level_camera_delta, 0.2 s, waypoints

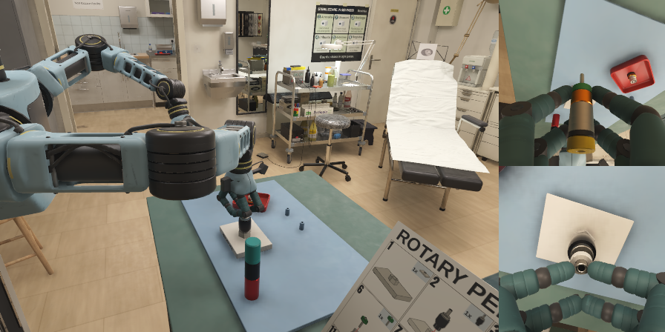R -20 451 682, -1 100 0, 67 0 -75, 10, tips 19 -13 108, 19 13 108, -19 6 108, -19 -7 108. L -160 374 872, 34 86 -37, 75 0 66, 16, tips 19 16 130, 19 -16 131, -19 -6 130, -19 6 130. Base. Camera 1407, 1 41 91, 100 -2 0

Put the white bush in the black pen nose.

R500509500500500500497t500502499i500499500m500499500r500501500 L500500500500501501485t500493498i500513496m500510496r500490496 B501501500
